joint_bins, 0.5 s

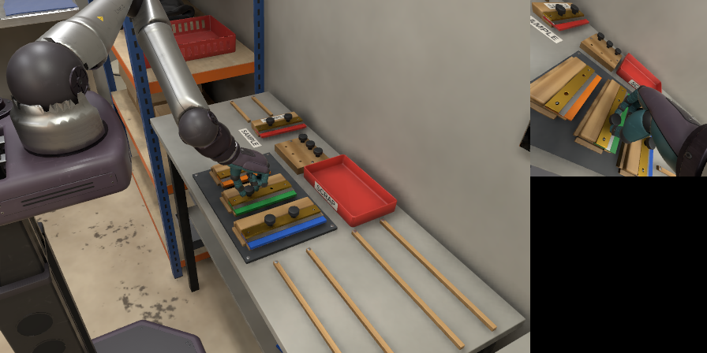R joints -52 83 -52 134 156 64 -108, 407 -7 905, 0 0 -100, 100 0 0, 11, tips 13 28 125, 16 63 125, 6 45 69, -10 41 62, -22 41 56. Torso joints 838. Base. Camera 76 -731 1552, 36 71 -61, 89 -46 0

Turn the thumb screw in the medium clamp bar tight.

128 128 128 128 128 128 128 46 121 114 131 130 142 131 128 128 128 128 128 128 128 128 128 128 128 128 128
